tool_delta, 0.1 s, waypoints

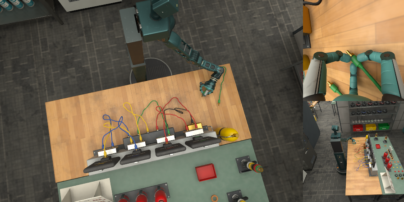R 461 1475 271, -28 81 -52, 38 59 71, 18, tips 0 -16 133, 16 9 135, -15 9 135. Base. Camera 1482, 0 99 14, 100 0 0

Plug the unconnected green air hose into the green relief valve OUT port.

R501500500500500500485t500501500i495496497m505497497 B500500500
